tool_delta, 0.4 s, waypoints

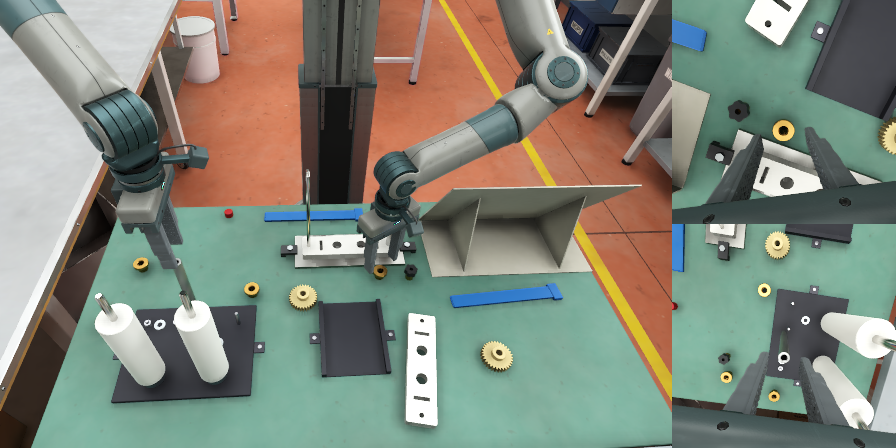R -263 590 464, 0 100 0, 6 0 -100, 42. L 133 781 599, 0 100 0, -83 0 -55, 58. Base. Camera 1602, 3 74 67, 100 -4 0

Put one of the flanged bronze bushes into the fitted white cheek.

R500500581500499500500 L500500500 B500500500
